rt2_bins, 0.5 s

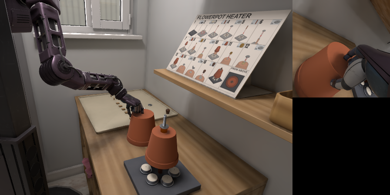R 140 -512 908, -1 -16 -99, -10 -98 16, 27, tips 13 13 105, 13 69 105, 5 37 56, -8 34 51, -17 33 46. Base. Camera -659 -603 1319, 93 5 -37, 7 -100 5

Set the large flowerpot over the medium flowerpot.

0 117 124 172 128 129 132 214 128 128 128 128 128 128 128 129 126 128 129 125 127 129 126 128 128 128
